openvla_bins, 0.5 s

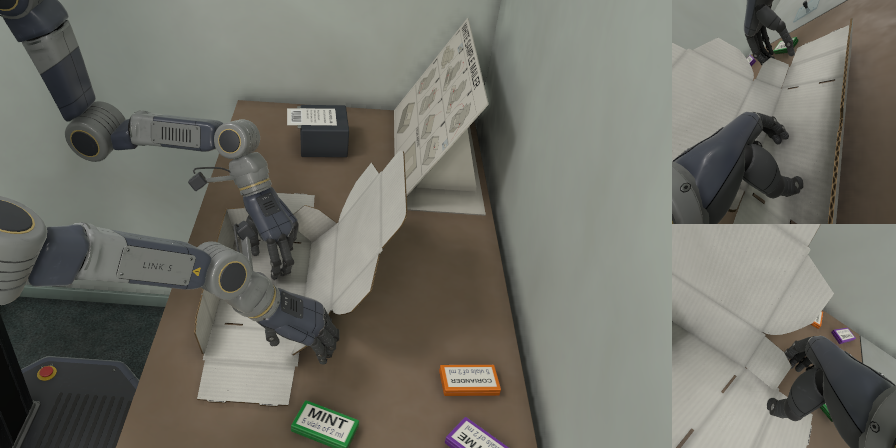R -61 186 1120, -8 64 76, 100 2 8, 58, tips 15 10 124, 21 84 125, 4 83 125, -12 84 122, -27 86 110. L -129 71 1315, -4 78 62, -61 -51 61, 61, tips 17 -6 124, 24 -82 125, 6 -82 125, -10 -41 62, -21 -40 56. Base. Camera 895, 4 -78 -62

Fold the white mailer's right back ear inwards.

105 89 142 91 114 139 154 128 128 128 128 128 129 128 128 128 128 128 128 128 128 128 128 128 128 128 128 128 121 128 128 128 128 128 128 128 128 128 128 128 128 128 128 128 128 128 128
